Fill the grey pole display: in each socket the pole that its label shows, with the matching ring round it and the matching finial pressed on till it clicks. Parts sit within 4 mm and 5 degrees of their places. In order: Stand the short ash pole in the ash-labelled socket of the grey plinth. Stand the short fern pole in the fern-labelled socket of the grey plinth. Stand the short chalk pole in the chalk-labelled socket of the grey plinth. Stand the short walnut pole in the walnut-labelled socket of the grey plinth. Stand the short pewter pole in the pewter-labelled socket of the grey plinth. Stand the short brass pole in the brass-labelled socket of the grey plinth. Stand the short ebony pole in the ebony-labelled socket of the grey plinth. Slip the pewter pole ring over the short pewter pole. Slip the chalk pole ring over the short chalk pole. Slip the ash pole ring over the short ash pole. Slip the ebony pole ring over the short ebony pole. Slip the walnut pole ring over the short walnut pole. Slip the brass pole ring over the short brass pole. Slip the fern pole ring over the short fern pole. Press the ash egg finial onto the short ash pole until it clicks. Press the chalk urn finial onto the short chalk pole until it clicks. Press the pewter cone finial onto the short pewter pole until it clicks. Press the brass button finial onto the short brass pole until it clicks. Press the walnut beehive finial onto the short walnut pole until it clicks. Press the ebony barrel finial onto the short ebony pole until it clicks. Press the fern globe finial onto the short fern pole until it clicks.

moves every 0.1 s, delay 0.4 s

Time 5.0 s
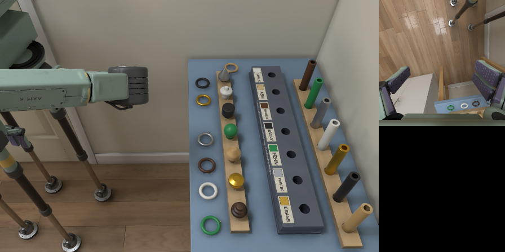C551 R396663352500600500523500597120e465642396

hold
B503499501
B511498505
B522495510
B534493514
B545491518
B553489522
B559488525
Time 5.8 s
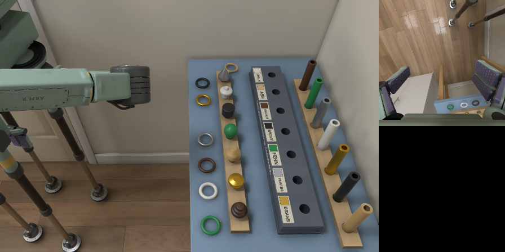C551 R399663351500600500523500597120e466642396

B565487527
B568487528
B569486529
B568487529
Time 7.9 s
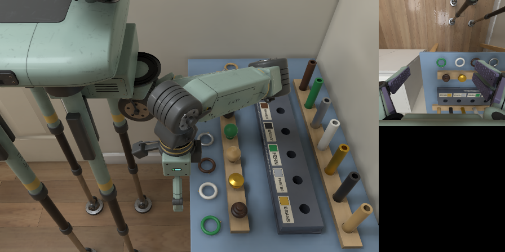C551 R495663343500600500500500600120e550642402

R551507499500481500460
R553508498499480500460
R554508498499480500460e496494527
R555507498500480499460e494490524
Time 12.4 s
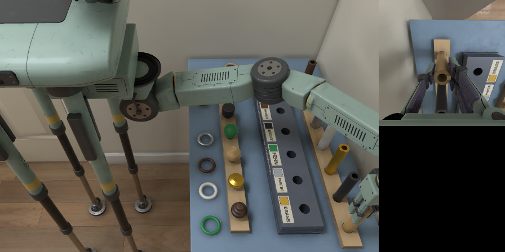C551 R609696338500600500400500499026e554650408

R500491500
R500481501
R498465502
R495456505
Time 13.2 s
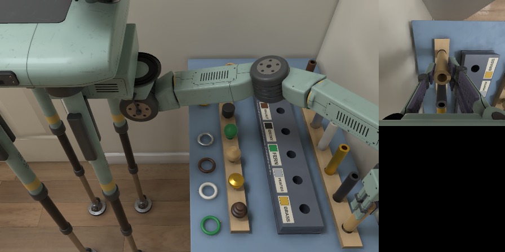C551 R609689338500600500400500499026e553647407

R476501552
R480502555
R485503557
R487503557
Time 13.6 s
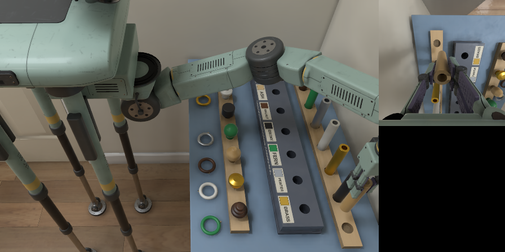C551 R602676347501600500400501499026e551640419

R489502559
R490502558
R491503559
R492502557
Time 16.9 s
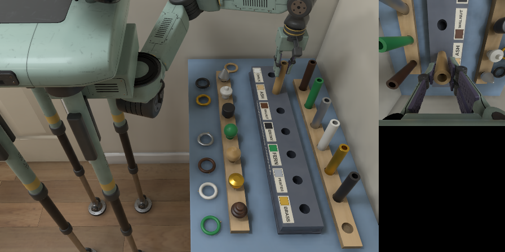C551 R580687461500600500400500499026e499646497

R500506500
R500506500
R500506500
R500506500
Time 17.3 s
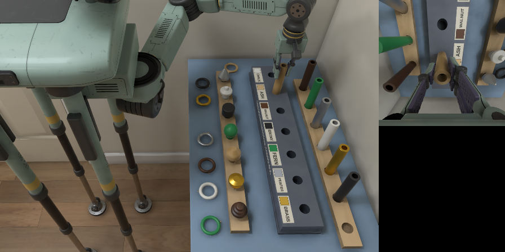C551 R580690461500600500400500499026e499648497

R500505500
R500505500
R500506500
hold
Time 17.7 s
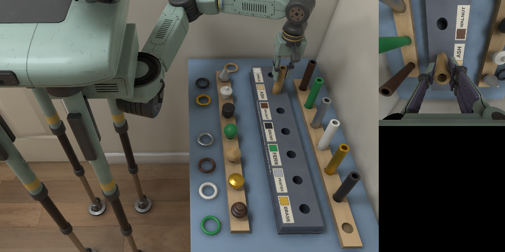C551 R580693461500600500400500499026e499649497

R500504500
hold
R500500500
hold
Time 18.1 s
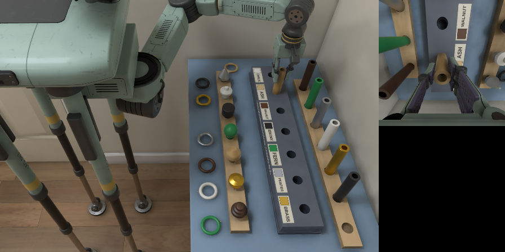C551 R580694461500600500400500499026e499650498

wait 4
R500501500500500500519
R499500500
hold
hold
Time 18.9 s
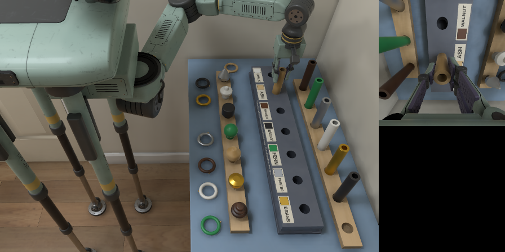C551 R580694461500600500400500499026e499650498

hold
hold
hold
hold
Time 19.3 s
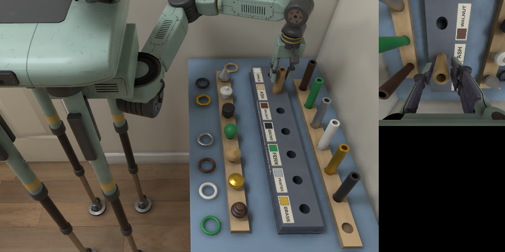C551 R580694461500600500400500499038e498650498

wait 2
R500493500
R501483500
R502468500
R504460499
R513465496
R524476493
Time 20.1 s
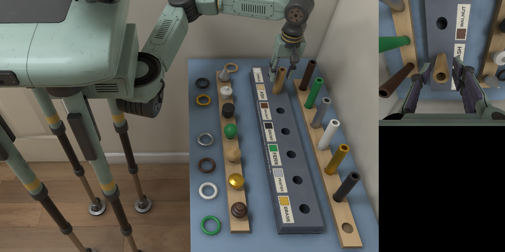C551 R580693461500600500400500499045e498649498

R532491489
R533501486
R531506484
R528506483
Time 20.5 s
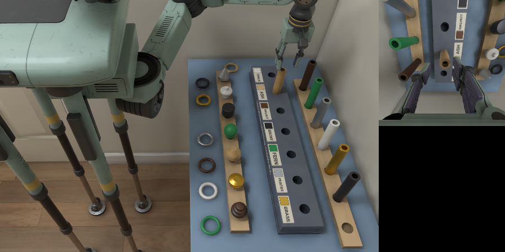C551 R583678460500600500400500499045e501643494

R531508485
R534511488
R526513493
R514513497
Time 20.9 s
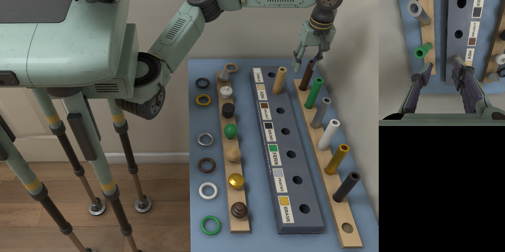C551 R596678455500600500400500499045e514641487

hold
R501503500
hold
hold
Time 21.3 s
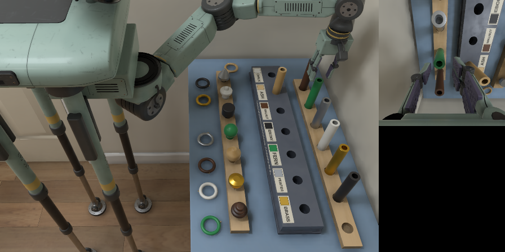C551 R608683450499600500400499499045e525643479

R501507500
R501514500
R501523501
R501526501
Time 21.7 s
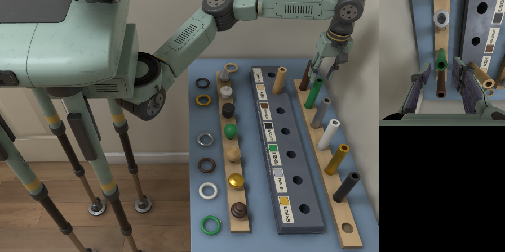C551 R608684450500600500400500499045e525644479

R500523500
R500514500
R500507500
hold
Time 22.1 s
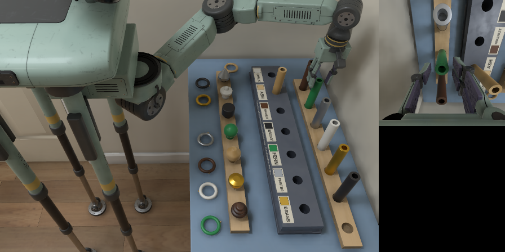C551 R609691450500600500400500499045e525647480

hold
R500499500500500500471
hold
hold
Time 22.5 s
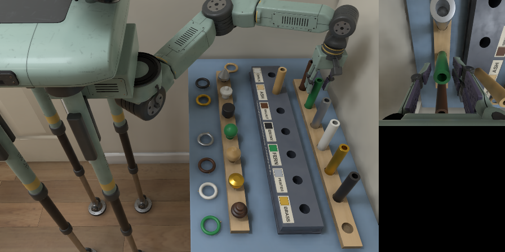C551 R609696450500600500400500499045e525650481

hold
hold
hold
hold
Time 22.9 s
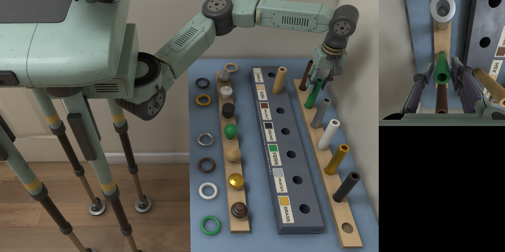C551 R609696450500600500400500499034e525650481

hold
hold
hold
R500493500
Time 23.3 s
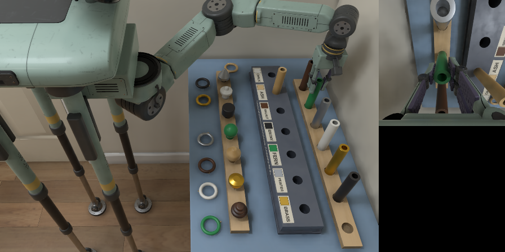C551 R609696450500600500400500499026e525650481

R500485500
R498476498
R495472494
R486475483
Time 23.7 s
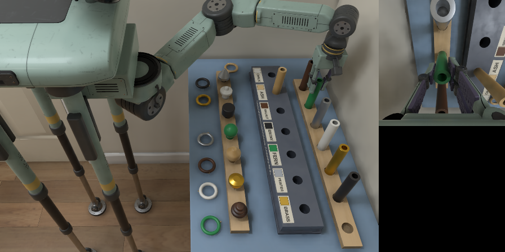C551 R609696450500600500400500499025e525650481

R477482471
R472489463
R471491458
R473493455
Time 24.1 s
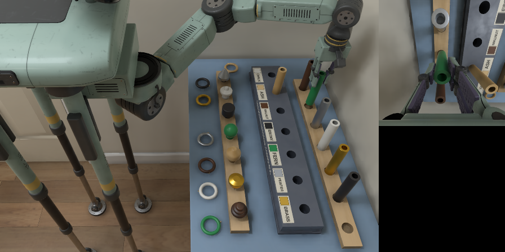C551 R607686449500600500400500499025e525646480

R476492453
R478493451499500501500
R480493450
R481495451
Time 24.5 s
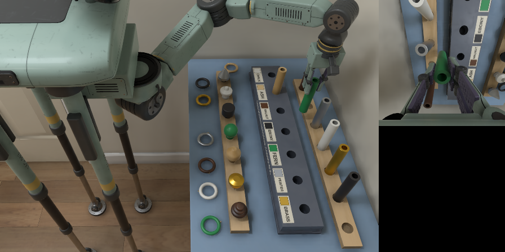C551 R596681433501600501400501499025e522642481

R482497451
R484504456
R487510464
R492513478
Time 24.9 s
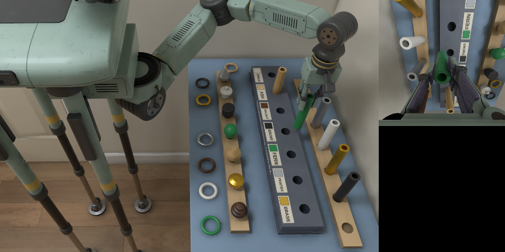C551 R587678413500600500400500499025e524638477

R496512490
R499507497
hold
R500500500
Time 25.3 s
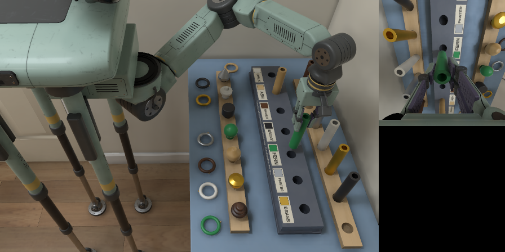C551 R580681397500600500400500499025e529635470

hold
hold
R501502499
R501504497
R501505496
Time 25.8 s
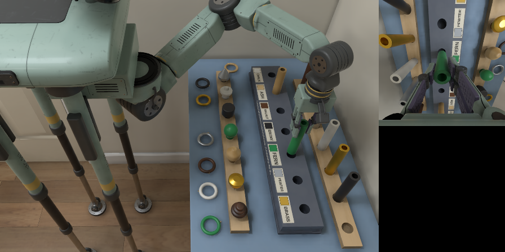C551 R580683395500600500400500499025e530637469

R500505498
R500505500
R500506500
R500506500
R500506500
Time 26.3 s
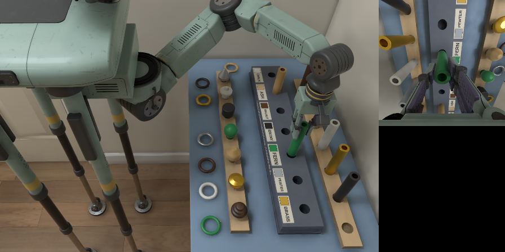C551 R580685394500600500400500499025e531637469

R500506501
R500506500
R500506500
R500506500
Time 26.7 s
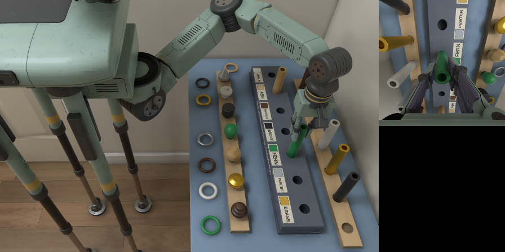C551 R580687394500600500400500499025e531638469

R500506500
R500505500
R500506500
R500506500
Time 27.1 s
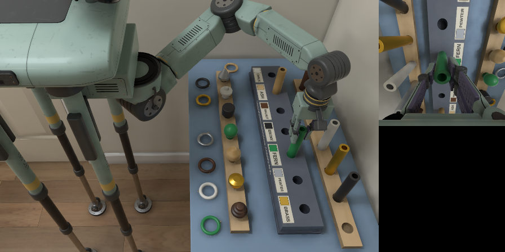C551 R580690394500600500400500499025e531639470

R500506500
R500506500
R500506500
hold
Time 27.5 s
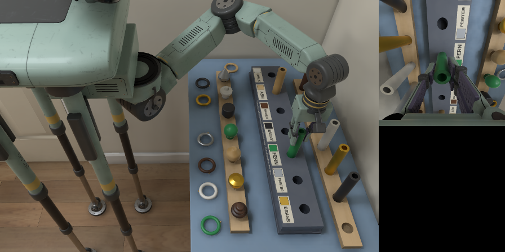C551 R580692394500600500400500499025e532640470

hold
R500500500
hold
hold
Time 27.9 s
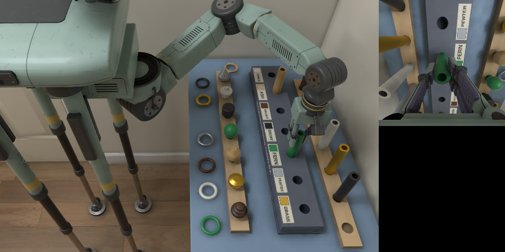C551 R580694394500600500400500499025e532641470

hold
hold
hold
R500500500500500500519
hold
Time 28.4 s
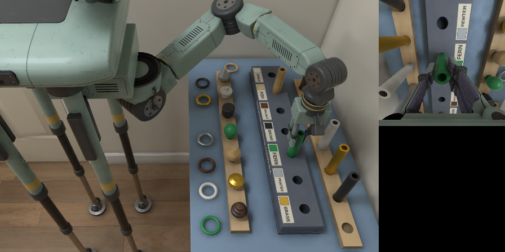C551 R580694394500600500400500499025e532641470

hold
hold
hold
hold
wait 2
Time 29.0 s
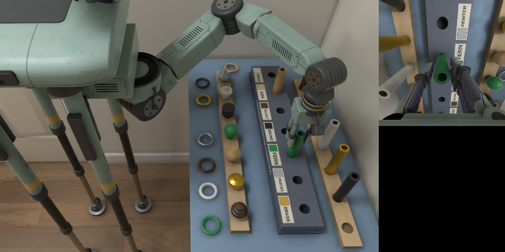C551 R580694394500600500400500499039e532641470

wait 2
R500492500
R500483500
R502469501
R505461503
R514466507
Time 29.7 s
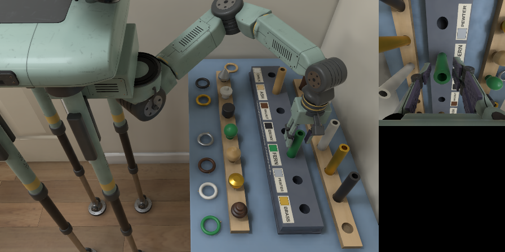C551 R580694394500600500400500499045e532641470

R524482512
R537498517
R543510519
R545514517
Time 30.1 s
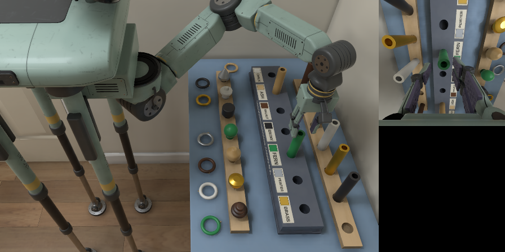C551 R582681395500600500400500499045e531636469

R541513513
R531510510
R519507506
R509503503
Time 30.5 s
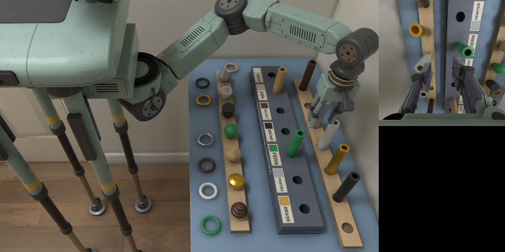C551 R597680402499600499400499499045e534637465

hold
hold
hold
R501507500
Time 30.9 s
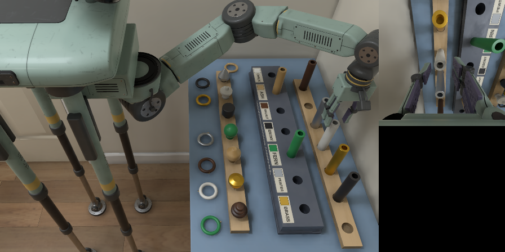C551 R608684405499600500400499499045e539641460

R502515501
R501524501
R500527500
R500522499
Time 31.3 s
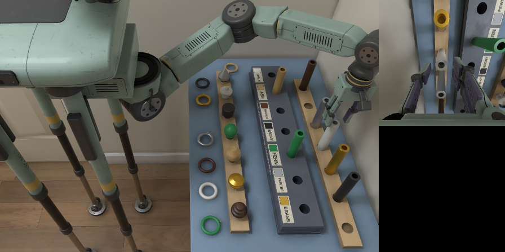C551 R608684405500600500400500499045e539641460

R501514500
R500506500
hold
R500500500
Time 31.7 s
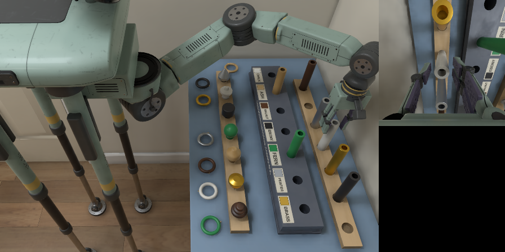C551 R609693405500600500400500499045e540645462

R500500500500500500471
hold
hold
hold
hold
